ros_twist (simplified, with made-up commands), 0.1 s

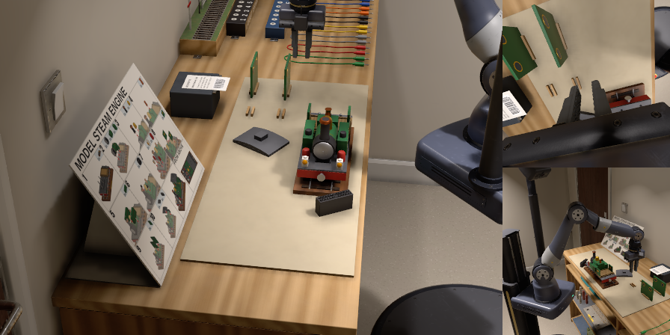R 500 262 1013, -1 0 -100, -65 -76 1, 20. Base. Camera -1068 1406 1904, 71 -45 -54, -54 -84 0

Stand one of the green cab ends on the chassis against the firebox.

twist: {linear: {x: 0.197, y: -0.016, z: -0.093}, angular: {x: 0.00, y: 0.00, z: 0.00}}
gripper: {position: 0.020}
cmd_vel: {linear: {x: 0.000, y: 0.000}, angular: {z: 0.00}}
